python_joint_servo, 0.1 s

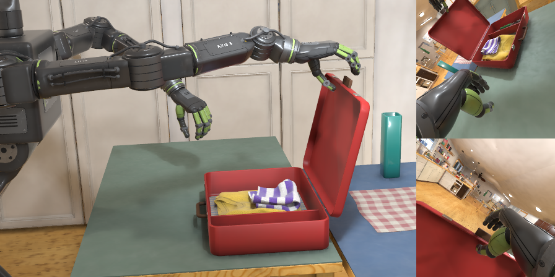R joints 93 2 -84 29 36 -35 53, 828 -77 359, 59 1 -81, 81 0 59, 50, tips 15 15 125, 21 79 126, 4 79 126, -12 80 121, -28 82 109. L joints 104 71 -123 115 78 -30 7, 457 256 145, 8 -1 -100, -75 66 -6, 30, tips 15 -24 124, 21 -69 125, 4 -70 125, -12 -70 122, -28 -72 109. Torso joints 418. Base. Camera 456 -1635 672, 2 96 -28, 100 -4 -5
right.servo_j([1.616, 0.037, -1.471, 0.513, 0.635, -0.605, 0.930])
right.gripper.move(0.050)
right.move_thumb(0.015, 0.015, 0.125)
right.move_index(0.021, 0.079, 0.126)
right.move_middle(0.004, 0.079, 0.126)
right.move_ring(-0.012, 0.080, 0.121)
right.move_little(-0.028, 0.082, 0.109)
left.servo_j([1.811, 1.237, -2.139, 2.015, 1.360, -0.526, 0.119])
left.gripper.move(0.030)
left.move_thumb(0.015, -0.024, 0.124)
left.move_index(0.021, -0.069, 0.125)
left.move_middle(0.004, -0.070, 0.125)
left.move_ring(-0.012, -0.070, 0.122)
left.move_little(-0.028, -0.072, 0.109)
torso.move(0.418)
base.move(0.000, 0.000, 0.000)

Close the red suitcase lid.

right.servo_j([1.610, 0.029, -1.471, 0.500, 0.629, -0.595, 0.933])
right.gripper.move(0.049)
right.move_thumb(0.015, 0.014, 0.125)
right.move_little(-0.028, 0.081, 0.109)
left.servo_j([1.811, 1.238, -2.139, 2.015, 1.361, -0.526, 0.117])
left.move_index(0.021, -0.070, 0.125)
left.move_middle(0.004, -0.070, 0.126)
left.move_ring(-0.012, -0.070, 0.121)
left.move_little(-0.027, -0.072, 0.109)
